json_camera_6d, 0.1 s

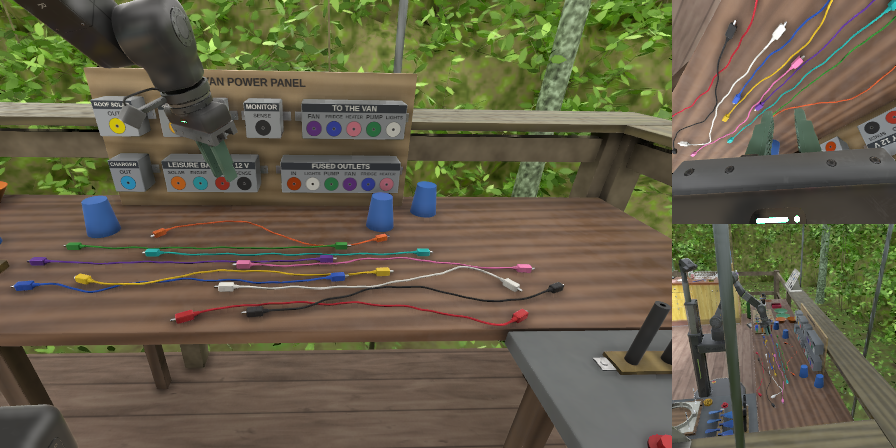R -196 -92 613, 18 73 66, -78 -30 55, 24. Base. Camera 443, 2 -89 -46
{"arm": {"position": [-0.196, -0.092, 0.613], "rotation": [-0.600, 0.610, -0.517, -0.779, -0.301, 0.549], "gripper": 0.024}, "base": [0.000, 0.000, 0.000]}

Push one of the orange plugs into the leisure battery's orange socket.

{"arm": {"position": [-0.153, -0.083, 0.649], "rotation": [-0.644, 0.615, -0.456, -0.734, -0.326, 0.596], "gripper": 0.024}, "base": [0.000, 0.000, 0.000]}
